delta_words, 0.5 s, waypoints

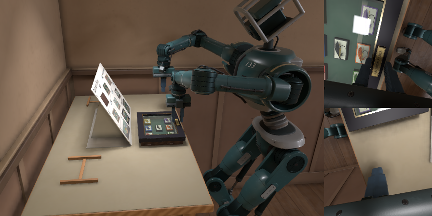R 15 515 1440, 0 100 0, -99 0 -11, 0. L 83 587 1219, 0 100 -1, 99 0 11, 27. Base. Camera 648, 1 40 92, 100 -2 0

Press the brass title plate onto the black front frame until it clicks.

R right 0 open 1 L down 5 B500500500
